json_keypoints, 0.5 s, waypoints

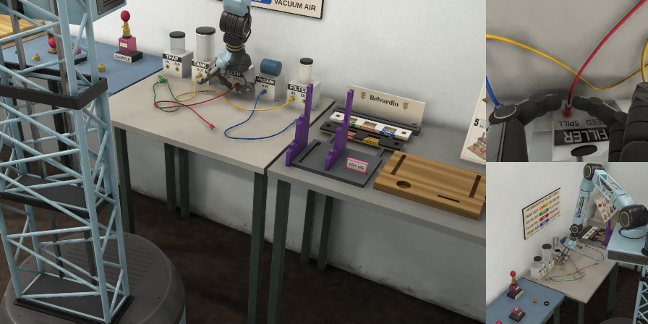R 581 -294 35, 28 10 -96, 12 98 13, 15, tips 0 -20 158, 30 119 162, 0 18 160, -30 122 160. Camera -1152 -865 830, 82 25 -52, 31 -95 3
{"arm": {"points": [547.3, -305.9, 149.3, 578.5, -311.5, 32.3, 582.7, -277.3, 36.9], "thumb": [0.0, -20.4, 158.0], "index": [30.3, 119.4, 161.6], "middle": [0.0, 17.7, 160.1], "ring": [-30.3, 121.6, 159.8]}}

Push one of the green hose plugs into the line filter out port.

{"arm": {"points": [545.2, -301.9, 167.7, 575.8, -313.9, 50.6, 580.6, -274.9, 54.6], "thumb": [0.0, -21.8, 158.0], "index": [30.3, 123.2, 158.4], "middle": [0.0, 20.2, 160.1], "ring": [-30.3, 125.5, 156.0]}}
